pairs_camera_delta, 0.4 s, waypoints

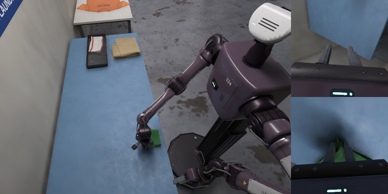R -5 328 1112, 0 60 80, -78 -49 38, 21. L 158 406 794, -70 53 49, 69 32 64, 40. Base. Camera 1105, 0 -60 -80

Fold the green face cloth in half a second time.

R: position x=-3 y=+2 z=+2 rotation rx=-0.2 ry=+0.9 rz=+1.1 grip=-10 | L: position x=+0 y=+0 z=+0 | base forward=+0 left=+0 turn_left=+0.0
